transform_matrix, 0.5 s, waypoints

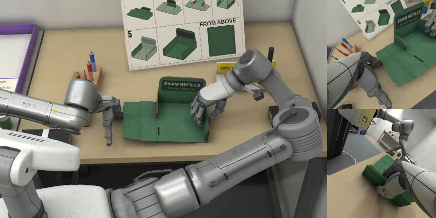R 466 -501 21, 3 16 -99, 2 99 16, 4, tips 18 46 132, 25 67 136, 6 64 136, -13 61 129. L 503 -223 29, -19 -13 -97, -93 33 14, 104, tips 9 10 133, 25 -112 135, 7 -113 136, -11 -114 132. Base. Camera -530 -152 1107, 70 -15 -70, -24 -97 -3
right matrix: -0.999 0.020 0.031 0.466 0.025 0.986 0.162 -0.501 -0.028 0.163 -0.986 0.021; gripper: 0.004; thumb: 0.018 0.046 0.132; index: 0.025 0.067 0.136; middle: 0.006 0.064 0.136; ring: -0.013 0.061 0.129
left matrix: -0.305 -0.933 -0.189 0.503 -0.934 0.332 -0.132 -0.223 0.186 0.137 -0.973 0.029; gripper: 0.104; thumb: 0.009 0.010 0.133; index: 0.025 -0.112 0.135; middle: 0.007 -0.113 0.136; ring: -0.011 -0.114 0.132
base: 0.000 0.000 0.000

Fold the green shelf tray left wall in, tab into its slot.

right matrix: -0.999 0.020 0.030 0.466 0.024 0.986 0.163 -0.502 -0.027 0.163 -0.986 0.021; gripper: 0.000; thumb: 0.021 0.064 0.125; index: 0.024 0.056 0.133; middle: 0.006 0.058 0.133; ring: -0.012 0.055 0.127
left matrix: -0.305 -0.933 -0.190 0.503 -0.934 0.332 -0.130 -0.230 0.184 0.138 -0.973 0.029; thumb: 0.008 0.010 0.133; middle: 0.007 -0.112 0.136
